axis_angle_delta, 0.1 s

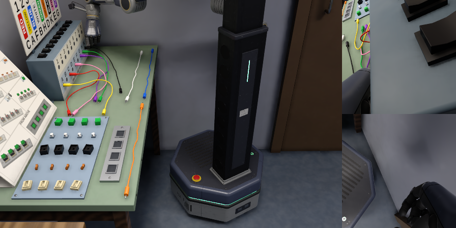R 72 -241 694, -50 0 -86, 86 0 -50, 9, tips 18 30 107, 18 65 108, 6 43 74, -10 40 66, -21 39 60. L 492 474 843, 19 14 -97, 93 -33 13, 10, tips 13 -29 106, 18 -63 109, 7 -45 64, -10 -42 57, -22 -41 52. Base. Camera -1093 826 1531, 73 -37 -58, -47 -88 -4

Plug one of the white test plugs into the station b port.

right position: 0.0 0.0 0.0; rotation: 0.99 -0.13 -0.06 0.1; gripper: 0.9; thumb: 0.0 -0.1 0.0; index: 0.0 0.0 0.0; middle: 0.0 0.0 0.0; ring: 0.0 0.0 0.0; little: 0.0 0.0 0.0
left position: -1.0 -1.7 1.5; rotation: 0.07 0.10 -0.99 6.2; gripper: 1.0; thumb: 0.3 -0.1 0.0; index: -0.1 -0.2 -0.1; middle: 0.0 0.2 0.7; ring: 0.0 0.1 0.4; little: 0.1 0.1 0.5
base: 0.0 0.0 0.0
